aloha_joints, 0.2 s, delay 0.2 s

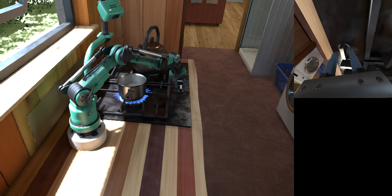R joints -47 60 115 0 69 -45, 355 376 953, 24 25 -94, -97 0 -25, 28. Camera 305 -620 1529, -10 82 -56, 99 13 1
[-0.814, 1.046, 2.001, 0.000, 1.213, -0.792, 0.37]

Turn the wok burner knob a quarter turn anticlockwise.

[-0.813, 0.789, 1.862, 0.001, 1.200, -0.792, 0.83]
